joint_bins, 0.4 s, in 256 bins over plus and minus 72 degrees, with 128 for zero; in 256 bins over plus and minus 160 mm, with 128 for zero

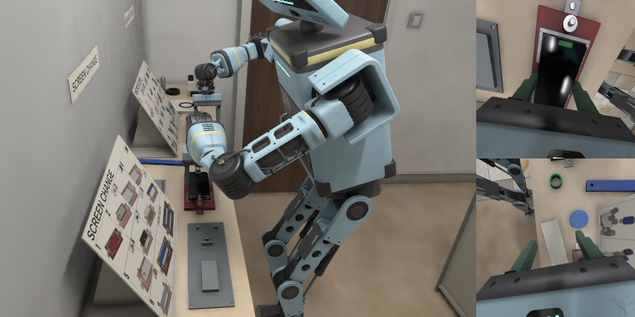R joints 34 83 -35 120 -87 68 -68, 333 -360 883, -3 35 -94, 99 12 1, 76. L joints 72 7 -81 93 -126 95 -9, 382 -38 812, 0 0 -100, -100 1 0, 67. Torso joints 469. Base. Camera 437 1093 1518, -14 -87 -48, -99 13 6

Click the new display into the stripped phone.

128 128 128 128 128 128 128 175 127 128 127 126 127 127 127 150 128 128 128 128
